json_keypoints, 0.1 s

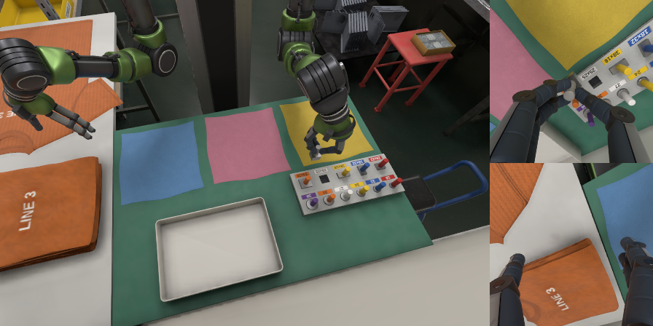R 258 -498 148, 0 0 -100, 34 94 0, 126, tips 0 -75 146, 12 74 147, -12 74 147. L 467 182 125, -4 -1 -100, 70 71 -4, 2, tips 0 11 144, 12 -9 146, -12 -7 146. Base. Camera 758 -100 707, -45 11 -89, 23 97 0
{"right": {"points": [257.4, -498.0, 268.3, 232.7, -566.6, 148.2, 283.0, -429.5, 148.3], "thumb": [0.0, -74.9, 145.6], "index": [11.5, 73.6, 146.7], "middle": [-11.5, 73.6, 146.7]}, "left": {"points": [472.5, 183.6, 244.8, 475.0, 189.8, 124.5, 459.6, 174.2, 125.4], "thumb": [0.0, 11.4, 144.3], "index": [11.5, -8.7, 146.2], "middle": [-11.5, -6.6, 146.0]}, "base": [0.0, 0.0, 0.000]}

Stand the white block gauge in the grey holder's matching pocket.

{"right": {"points": [257.2, -498.0, 268.3, 232.4, -566.5, 148.2, 282.7, -429.3, 148.4]}, "left": {"points": [514.4, 202.9, 243.2, 515.2, 210.8, 123.1, 501.6, 196.2, 123.7], "thumb": [0.0, -0.5, 139.3], "index": [11.5, 2.7, 141.1], "middle": [-11.5, 3.2, 141.7]}, "base": [0.1, -0.1, 0.000]}
